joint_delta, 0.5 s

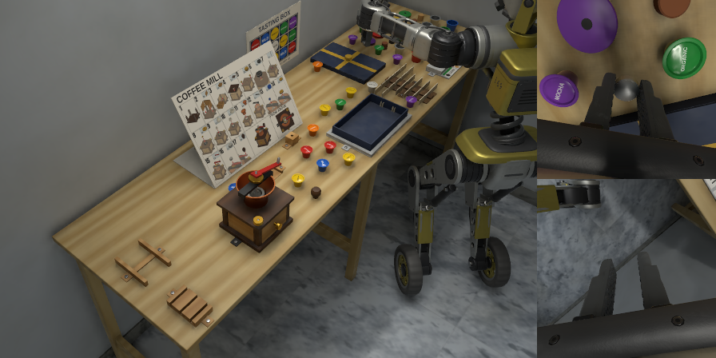R joints 135 42 -119 132 -63 72 -26, 300 -140 183, 0 0 -100, 97 24 0, 24. L joints 86 34 -97 53 -87 80 -56, 583 296 39, 0 0 -100, -97 -25 0, 24. Torso joints 320. Base. Camera -1284 891 1140, 71 -8 -70, -11 -99 0

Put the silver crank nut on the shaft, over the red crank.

L556547508709498547661476 B500500500
